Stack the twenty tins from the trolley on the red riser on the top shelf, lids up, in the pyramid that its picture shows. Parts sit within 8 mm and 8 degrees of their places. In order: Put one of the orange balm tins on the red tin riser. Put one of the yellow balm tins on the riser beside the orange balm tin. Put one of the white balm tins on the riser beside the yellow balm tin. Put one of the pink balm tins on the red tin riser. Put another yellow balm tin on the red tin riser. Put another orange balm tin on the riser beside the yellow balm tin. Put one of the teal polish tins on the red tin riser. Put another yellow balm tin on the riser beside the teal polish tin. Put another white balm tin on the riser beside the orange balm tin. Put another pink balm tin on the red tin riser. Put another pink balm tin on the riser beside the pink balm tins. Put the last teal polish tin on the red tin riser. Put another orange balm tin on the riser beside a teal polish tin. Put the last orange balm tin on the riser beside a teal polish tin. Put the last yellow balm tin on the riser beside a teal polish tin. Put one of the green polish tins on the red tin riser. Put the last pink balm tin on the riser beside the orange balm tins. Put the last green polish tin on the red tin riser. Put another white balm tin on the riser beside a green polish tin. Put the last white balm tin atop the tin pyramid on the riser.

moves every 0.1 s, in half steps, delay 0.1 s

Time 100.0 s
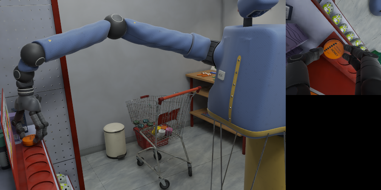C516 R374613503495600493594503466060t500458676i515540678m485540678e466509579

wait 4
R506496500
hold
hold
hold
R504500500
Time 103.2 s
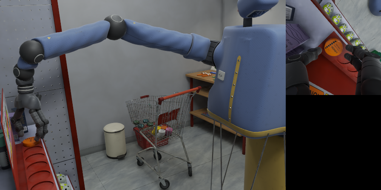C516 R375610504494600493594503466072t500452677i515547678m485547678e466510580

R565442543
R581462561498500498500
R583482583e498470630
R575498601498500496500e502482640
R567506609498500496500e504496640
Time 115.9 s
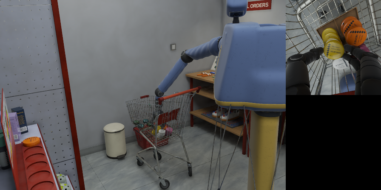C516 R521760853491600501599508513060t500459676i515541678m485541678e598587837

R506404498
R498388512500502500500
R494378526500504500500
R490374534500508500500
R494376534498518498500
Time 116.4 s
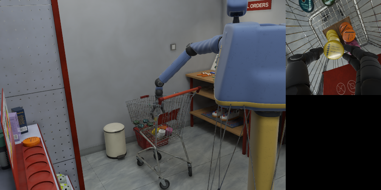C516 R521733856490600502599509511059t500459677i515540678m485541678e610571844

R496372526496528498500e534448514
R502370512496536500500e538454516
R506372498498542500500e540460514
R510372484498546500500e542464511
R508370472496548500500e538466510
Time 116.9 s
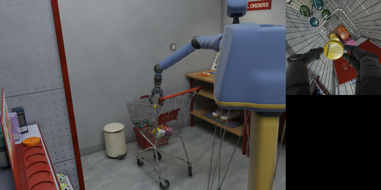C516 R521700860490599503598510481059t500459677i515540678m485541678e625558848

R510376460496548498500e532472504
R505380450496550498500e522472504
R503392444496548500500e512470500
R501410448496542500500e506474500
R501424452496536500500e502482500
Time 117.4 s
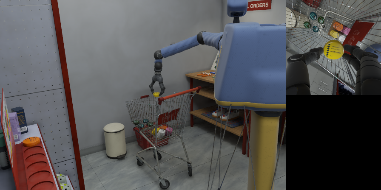C516 R523672850491599505582510444059t500459677i515540678m485541678e633551849

R499422446496536500500e494482498
R499410434496544500500e492480498
R497398424496548500500e484478496
R497396418496550500500e482472496
R495404422496544500500e476468494
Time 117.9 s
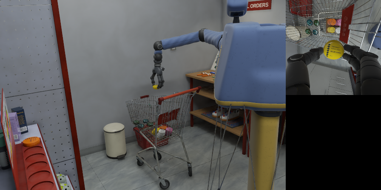C516 R522647833491599506552510415059t500459677i515540678m485541678e633544849

R497420432496536500500e478468494
R497432442496530500500e480454492
R497434444496528500500e476442488
R497428438498528500500e476434486
R499426434498528500500e474430482
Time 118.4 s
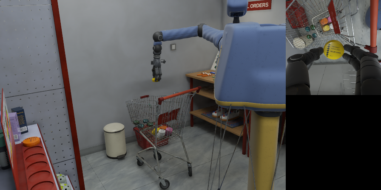C516 R521627817491599506522508403059t500459677i515540678m485541678e627530846

R497430438498524500500e478434482
R497438448498520500500e480448484
R500462468e488472490
hold
hold
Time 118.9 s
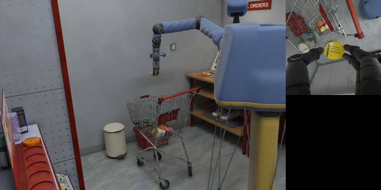C516 R519614805491599507506508400059t500459677i515540678m485541678e623518843

hold
R502496496
hold
R502496494500502500500
R502496492
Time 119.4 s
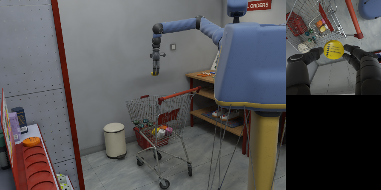C516 R519614805492599507506507400059t500459677i515540678m485541678e623518843

R502496492500500500500
hold
hold
hold
B500501502
B501503509
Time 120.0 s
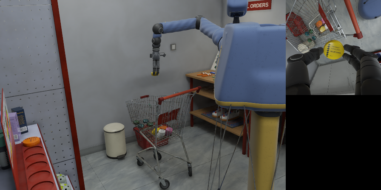C516 R519614804492599506505507400059t500459677i515540678m485541678e622518843

B502507518
B504510527
B505514536
B506517545
B506520553
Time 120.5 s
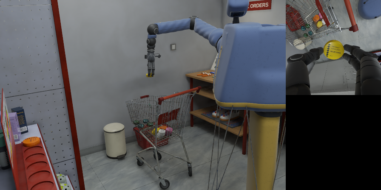C516 R505614790491599506513507401059t500459677i515540678m485541678e605518836

B507523561
B507526567
B508528572
B509530576
B509531580
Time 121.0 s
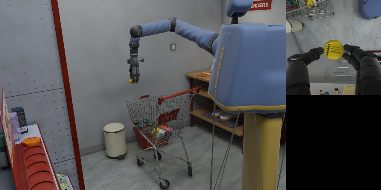C516 R467614735490599503538507408059t500459677i515540678m485541678e546518801

B509531581
B509532584
B509533584
B509533584
B509531580
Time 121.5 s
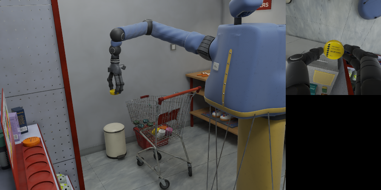C516 R442614661490599500564507423059t500459677i515540678m485541678e498518747

B508530578
B508528574
B508526568
B507524562
B506521555
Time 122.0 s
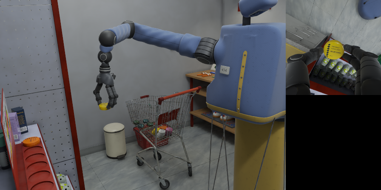C516 R439614596490599498581507442059t500459677i515540678m485541678e474518701

B505518547
B505515540
B504512530
B503508521
B501505512
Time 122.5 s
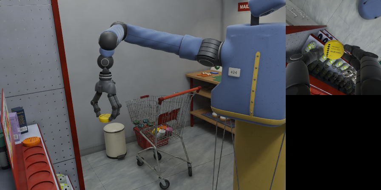C516 R446614553490599496589507456059t500459677i515540678m485541678e463518663

hold
hold
hold
hold
hold
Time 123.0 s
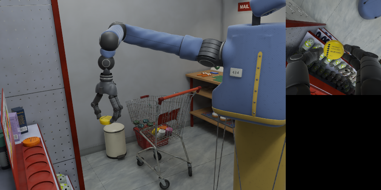C516 R448614549490599496590507458059t500459677i515540678m485541678e462518658

R488488478e502476480
R470480460e501458458
R455474441e497460438
R445472431e493472426
R435470421502498500500e493472412
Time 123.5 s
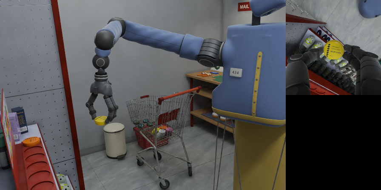C516 R440610539491600496590507458059t500459677i515540678m485541678e461509645

R429470415e495474404
R427470413500498502500e497478398
R427472415e499484398
R423474417500498504500e501490392
R421478417e505492386
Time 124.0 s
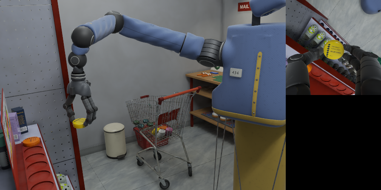C516 R421604519492600497591506459059t500459677i515540678m485541678e461503624

R419482419502498502500
R417486421
R417494423
R419502431
R429510445
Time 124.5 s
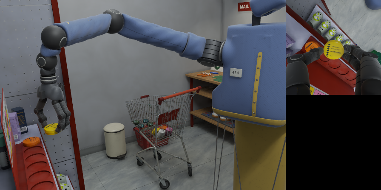C516 R396601496493600499592506460059t500459677i515540678m485541678e463505584

R441518457
R458522473
R474524484500498504500
R490514496
hold
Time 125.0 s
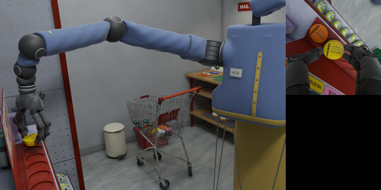C516 R383607488493600499592506461059t500459677i515540678m485541678e466512569

hold
hold
hold
hold
R504500500
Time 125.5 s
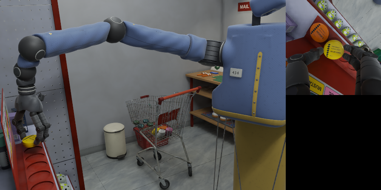C516 R383608487492600499592507461059t500459677i515540678m485541678e466512569

R504500500
hold
R504496502
hold
hold
R504504502498500500500
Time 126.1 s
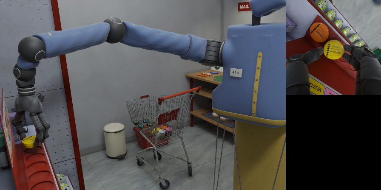C516 R382608487492600499592507461059t500459677i515540678m485541678e465513569

R504510504496500498500
R504516506e496516496
R504516504498498498500
R506512502
R504510502
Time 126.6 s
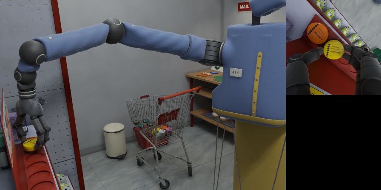C516 R382612488493600497592505462059t500459677i515540678m485541678e464514571

hold
hold
hold
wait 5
R506494502
hold
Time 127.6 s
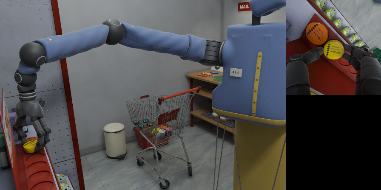C516 R382613488493600496592505462059t500459677i515540678m485541678e464515572

hold
hold
R504500500
R504500498
R504502498
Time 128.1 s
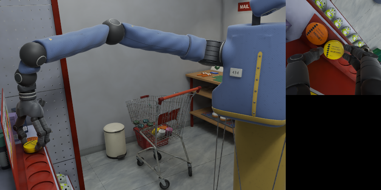C516 R382614488493600497592505462059t500459677i515540678m485541678e464515571

R504502500
R504502502
R504500502
hold
hold
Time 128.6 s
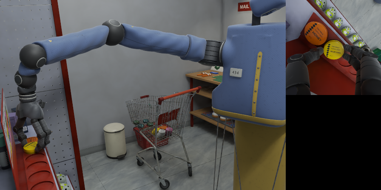C516 R382615488493600497592505462059t500459677i515540678m485541678e464515571

hold
Rt500506499i500495499m500495499
Rt500501500i500499500m500499500
Rt500498500i500502500m500502500
Rt500497500i500503500m500503500
Rt500497500i500504500m500504500
Rt500495500i500505500m500505500
R504498502
Rm500502500
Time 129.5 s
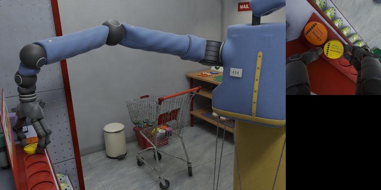C516 R382615488493600496592505462070t500453677i515545678m485546678e464515571

Rt500499500
hold
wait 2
R506478502
R508456504
R522438510
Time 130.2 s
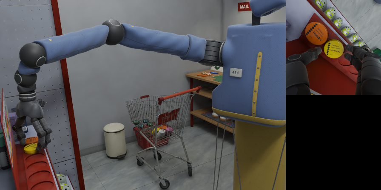C516 R382611488493600496592505462073t500452677i515547678m485547678e464513572

R540434520
R564444537498500500500
R583460553e485466602
R595482569496500498500e481480620
R597498577496500496500e482498628
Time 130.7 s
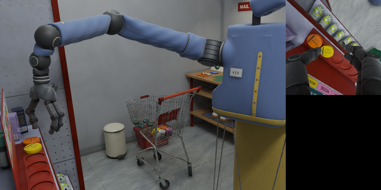C516 R399599498492599494592506462073t500452677i515547678m485547678e462503597

R597512587494500496500e480514634
R593518589494500496500e486522632
R589522591494500496500e489530624
R587526593496500496500e493538622
R585528595496500496500e499542622
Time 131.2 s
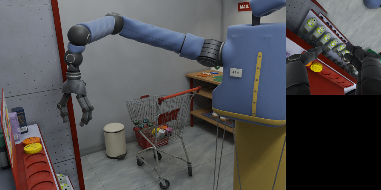C516 R423604521492599489592503462073t500452677i515547678m485547678e460507634

R585530595496500496500e503550620
R579530591496500496500e507552612
R575530585496498496500e511552600
R565526573e513546588
R551520559498500498500e513540568
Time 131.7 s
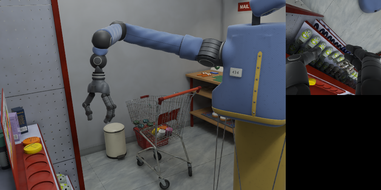C516 R442611542492598484593501462073t500452677i515547678m485547678e463517658

R532512534
R514504514
hold
hold
hold
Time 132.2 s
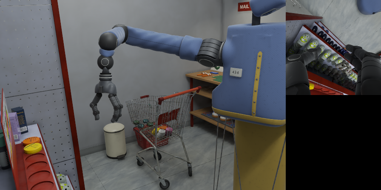C516 R447614548493598484592500462073t500452677i515547678m485547678e465522668

hold
hold
hold
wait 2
B498496495
B494491487
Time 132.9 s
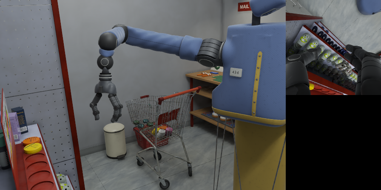C516 R447614548493598484592500462073t500452677i515547678m485547678e465522669

B490485478
B486480471
R502496506 B483476464
B479472457
B476468450
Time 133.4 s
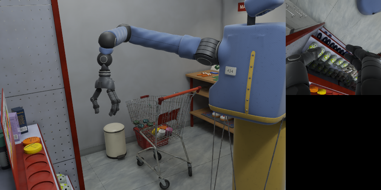C516 R442614576492598484589500454073t500452677i515547678m485547678e470523694

B474464446
B472461442
B470459437
B468457434
B467457433
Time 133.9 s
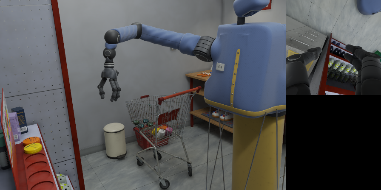C516 R440614642489598487577500437073t500452677i515547678m485547678e492522752

B467456433
B468457434
B468458435
B470460438
B472461441
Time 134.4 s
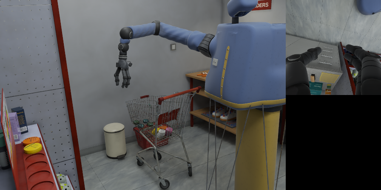C516 R458614726486598490558500418073t500452677i515547678m485547678e541522823

B474464445
B477468452
B479472457
B483476464
B487481471
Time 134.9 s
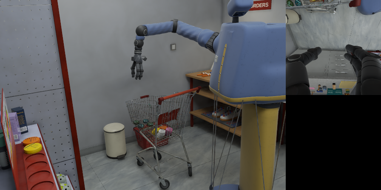C516 R481614776484598492543500410073t500452677i515547678m485547678e574522853

B490486479
B494492487
hold
hold
hold
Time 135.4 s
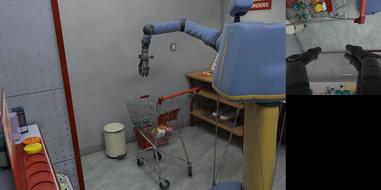C516 R492614794483598493537500407073t500452677i515547678m485547678e590522864

hold
hold
R514516522502490500500t500498500i500502500m500502500
R523538542504480498500
R531556562504470496500
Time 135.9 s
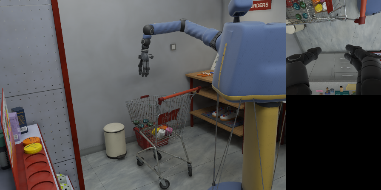C516 R494617797484599494541501409074t500451677i515547678m485547678e593526866

R535566574506462496500
R539578582506454494500
R541582584506450494500e544548521
R539584584506446494500e540538518
R539584584506442494500
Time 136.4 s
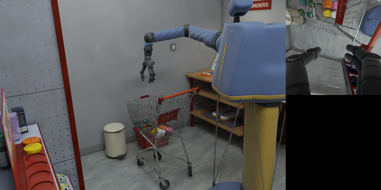C516 R502635815492599493570501429076t500450677i515548678m485548678e603536872

R537586584504438494500
R537588582504436494500
R535588580502436494500
R531588574502436492500e494512500
R529594572500436492500e478504494
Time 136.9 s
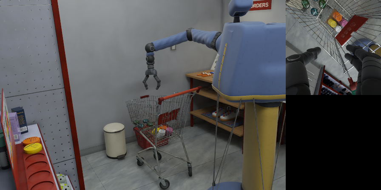C516 R512659837502600492597496478076t500450677i515548678m485548678e610545874

R525596566498438494500e472502492
R521602562496438494500
R517608556494436494500
R507614542494438494500
R498618528494440494500e394514459
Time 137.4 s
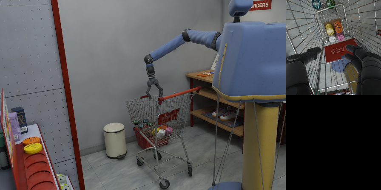C516 R519687855514599492593489536076t500450677i515548678m485548678e600546872

R496622512492444494500e385526451
R494622498490446496500e389540447
R500624478490450496500e397558443
R503616458490456498500e409566447
R511612442492468498500
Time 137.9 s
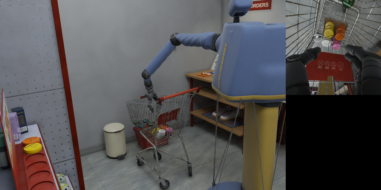C516 R519721858525597493562490578076t500450677i515548678m485548678e572554860

R517610436496478500500
R519600440498490502500
R521588452
R520570466
R516552478e502556490
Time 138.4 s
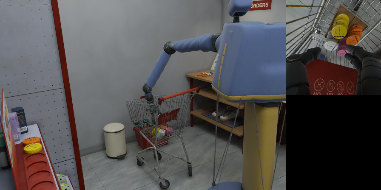C516 R523751843528596493547493588076t500450677i515548678m485548678e557574848

R510526490e506540498
R506506496e504520500
hold
hold
hold
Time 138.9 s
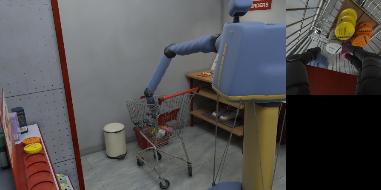C516 R524757841527596493548493588076t500450677i515549678m485548678e558578849

hold
R502496502
R502496504
hold
R500496500
hold
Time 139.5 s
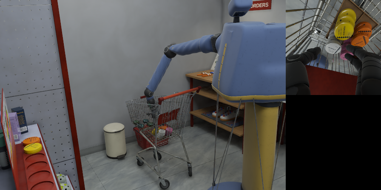C516 R524757842527596493548493587076t500450677i515549678m485548678e558578849

hold
R510512496502512506500e522522512
R516526492502524510500e548538525
R520534494502522510500e550544523
R514534494500514508500e534546512
R510530494500508504500e520542502
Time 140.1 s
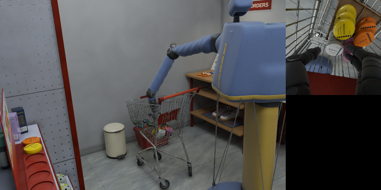C516 R526763841520598492559495581076t500450677i515548678m485548678e567586853

R508522496e510532496
R506510496
hold
hold
hold
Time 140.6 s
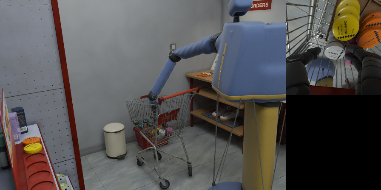C516 R527767840519598491561495579076t500450677i515549678m485548678e569589853

hold
Rt500504500i500496500m500496500
Rt500505500i500495500m500495500
Rt500505500i500495500m500495500
Rt500505500i500495500m500495500
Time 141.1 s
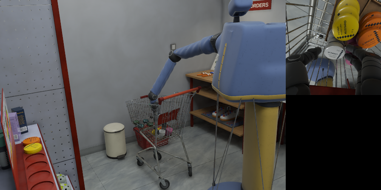C516 R528767840519598491561495579070t500453677i515545678m485545678e569589853

Rt500505500i500495500m500495500
Rt500505500i500495500m500495500
Rt500500499i500495500m500500499
Rt500499500i500495500m500501500
Ri500495500
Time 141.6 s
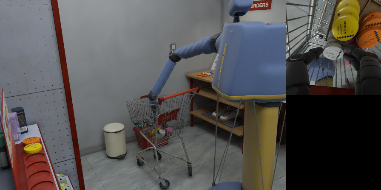C516 R527767840519598491561495579062t500457677i515539678m485543678e569589853

Ri500495500
Rt500502500i500499500m500498500
Rt500508499i500496499m500495499
Rt500512498i500493498m500491499
Rt500512498i500492498m500491499
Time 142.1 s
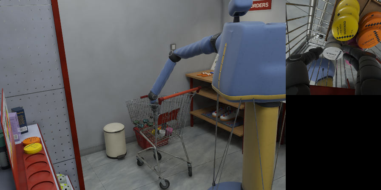C516 R527767840519598491561495579059t500458677i515535678m485542678e569589853

R500494500t500512498i500490498m500489499
R496478502e510502506
R492458504m500489498e522496516
R488436506
R482416510
